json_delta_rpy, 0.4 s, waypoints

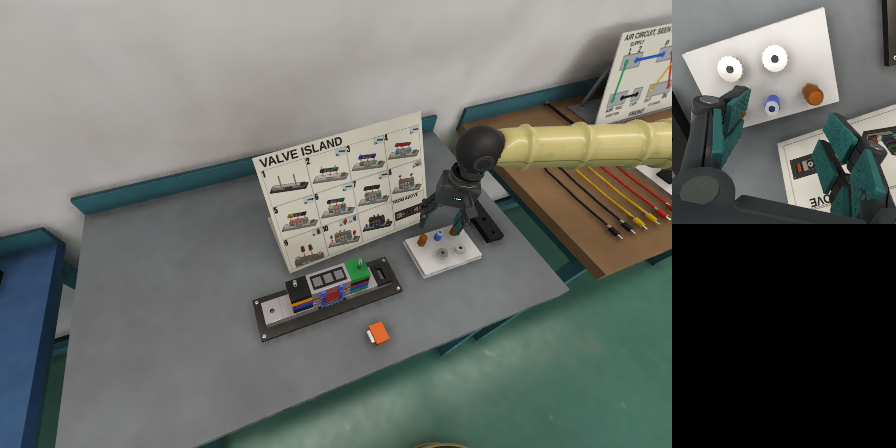R 534 -542 933, 1 1 -100, 94 34 2, 73. Base. Camera 527 -21 1544, 30 -49 -82, -85 -53 2

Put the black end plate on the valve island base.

{"arm": {"position": {"x": -74.2, "y": -148.6, "z": -28.9}, "rotation": {"roll": -0.9, "pitch": 0.2, "yaw": 28.9}}}
